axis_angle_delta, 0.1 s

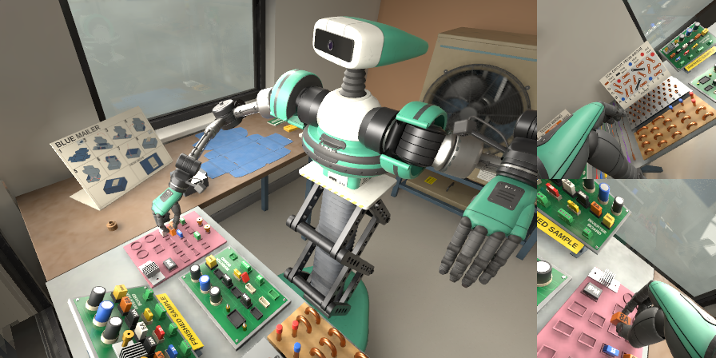R 511 -297 83, 1 1 -100, 100 -5 1, 3, tips 15 34 125, 16 59 126, 6 44 70, -10 40 62, -21 40 56. L 296 420 394, 0 -1 -100, -100 0 0, 96, tips 15 12 123, 21 -106 124, 4 -106 125, -13 -107 122, -28 -104 102. Base. Camera 775 449 783, -56 -60 -57, -73 69 0

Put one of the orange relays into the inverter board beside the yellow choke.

right position: -0.9 4.9 1.1; rotation: 0.16 0.79 0.59 0.5; gripper: 0.0; thumb: 0.1 0.5 -0.1; index: 0.1 -0.4 -0.1; middle: 0.0 0.0 0.0; ring: 0.0 0.0 0.0; little: 0.0 0.0 0.0
left position: 0.0 0.0 0.0
base: 0.0 0.0 0.0
